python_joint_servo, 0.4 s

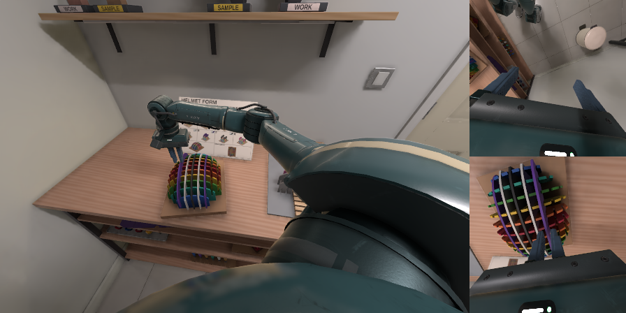R joints 76 33 -73 68 -105 94 -107, 576 -237 172, 0 -1 -100, 64 77 -1, 13. L joints 169 73 -126 120 -51 115 -131, 270 330 458, 1 0 -100, 0 100 0, 110. Torso joints 469. Base. Head -45 41. Camera 89 -60 586, 54 -54 -65, -71 -71 0
right.servo_j([1.326, 0.576, -1.278, 1.192, -1.833, 1.642, -1.870])
right.gripper.move(0.013)
left.servo_j([2.952, 1.268, -2.193, 2.086, -0.889, 2.004, -2.293])
left.gripper.move(0.110)
torso.move(0.469)
base.move(0.000, 0.000, 0.000)
head.move(-0.784, 0.707)

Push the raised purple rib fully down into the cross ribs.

right.servo_j([1.315, 0.545, -1.288, 1.152, -1.844, 1.619, -1.878])
